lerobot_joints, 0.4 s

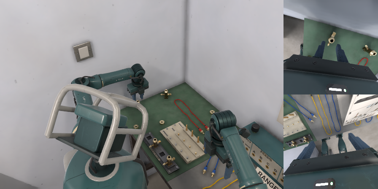R joints 99 22 -74 98 -78 108 -101, 413 -51 267, 0 0 -100, 0 -100 0, 110. L joints 86 89 -91 87 -99 85 -85, 366 607 90, -2 17 -99, 99 12 0, 36. Torso joints 351. Base. Camera -5 -517 1096, 26 73 -64, 92 -39 -8
{"right_j1.pos": 99.4, "right_j2.pos": 21.9, "right_j3.pos": -74.0, "right_j4.pos": 97.8, "right_j5.pos": -78.2, "right_j6.pos": 107.8, "right_j7.pos": -100.9, "right_grip.pos": 100, "left_j1.pos": 85.5, "left_j2.pos": 89.3, "left_j3.pos": -91.0, "left_j4.pos": 86.7, "left_j5.pos": -99.4, "left_j6.pos": 85.5, "left_j7.pos": -84.8, "left_grip.pos": 33, "t1.pos": 350.6, "forward.pos": 0.0, "left.pos": 0.0, "turn_left.pos": 0.0}

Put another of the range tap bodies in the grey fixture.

{"right_j1.pos": 99.5, "right_j2.pos": 21.9, "right_j3.pos": -74.0, "right_j4.pos": 97.8, "right_j5.pos": -78.1, "right_j6.pos": 107.8, "right_j7.pos": -100.9, "right_grip.pos": 100, "left_j1.pos": 84.7, "left_j2.pos": 88.8, "left_j3.pos": -91.5, "left_j4.pos": 85.2, "left_j5.pos": -99.7, "left_j6.pos": 84.0, "left_j7.pos": -85.2, "left_grip.pos": 33, "t1.pos": 350.6, "forward.pos": 0.0, "left.pos": 0.0, "turn_left.pos": 0.0}
